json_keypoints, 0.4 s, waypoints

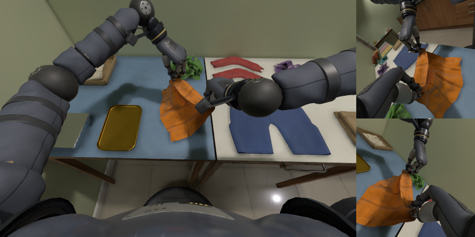R 429 -106 132, 17 4 -99, 96 24 17, 0, tips 15 39 125, 25 49 125, 7 51 126, -10 43 56, -22 42 51. L 559 14 133, 0 0 -100, 38 93 0, 0, tips 14 -38 126, 24 -50 125, 6 -51 126, -10 -43 56, -22 -42 51. Base. Head 0 57. Camera 120 0 516, 54 0 -84, 0 -100 0
{"right": {"points": [409.3, -110.5, 250.7, 419.6, -108.3, 130.8, 438.8, -103.6, 134.2], "thumb": [14.9, 39.2, 125.4], "index": [25.0, 48.9, 125.2], "middle": [6.8, 50.8, 126.4], "ring": [-10.3, 42.6, 56.0], "little": [-21.8, 41.5, 51.2]}, "left": {"points": [558.7, 13.7, 253.2, 562.4, 23.0, 133.2, 554.8, 4.4, 133.2], "thumb": [14.3, -38.3, 125.6], "index": [23.9, -49.6, 125.5], "middle": [5.9, -51.4, 125.7], "ring": [-10.0, -42.9, 55.7], "little": [-21.9, -42.0, 51.0]}, "base": [0.0, 0.0, 0.000], "head": [-0.001, 1.000]}

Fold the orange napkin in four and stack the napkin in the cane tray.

{"right": {"points": [411.3, -111.4, 256.4, 422.0, -108.4, 136.5, 441.0, -103.3, 140.0], "thumb": [16.9, 58.9, 118.0], "index": [21.3, 39.4, 121.1], "middle": [5.5, 40.6, 120.9], "ring": [-10.5, 42.9, 55.7], "little": [-21.1, 40.8, 51.4]}, "left": {"points": [557.1, 18.7, 258.9, 560.3, 26.5, 138.8, 553.6, 7.7, 139.0], "thumb": [16.5, -58.9, 118.1], "index": [21.3, -41.3, 122.7], "middle": [5.7, -42.6, 120.8], "ring": [-9.9, -42.5, 55.9], "little": [-21.3, -41.4, 51.9]}, "base": [0.5, 0.0, 0.000], "head": [-0.001, 0.992]}
